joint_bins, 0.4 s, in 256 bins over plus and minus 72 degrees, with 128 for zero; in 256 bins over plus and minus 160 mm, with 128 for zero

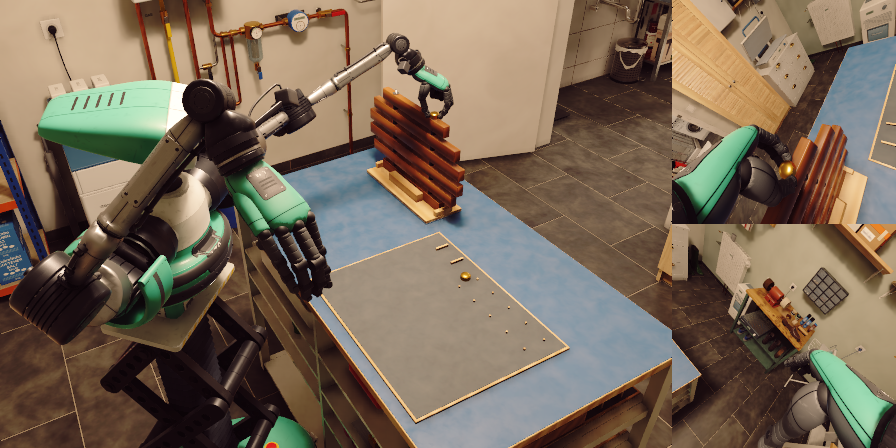R joints 151 50 -96 80 -92 113 -130, 430 -321 594, 0 0 -100, 88 -48 0, 96, tips 15 -12 123, 21 106 124, 4 106 125, -13 107 122, -28 104 102. L joints 78 79 -39 52 77 -81 -21, 444 704 317, 0 1 -100, -98 -19 0, 19, tips 16 -31 124, 23 -65 125, 6 -64 125, -10 -40 60, -21 -39 54. Torso joints 310. Base. Camera 692 -888 1096, -27 77 -58, 95 30 -5

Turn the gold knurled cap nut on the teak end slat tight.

128 128 128 128 128 128 128 255 128 128 128 128 128 128 128 128 128 128 128 128 128 128 128 116 137 127 148 120 136 170 61 128 136 130 128 124 129 128 124 129 128 128 129 128 128 128 128 128 128 128
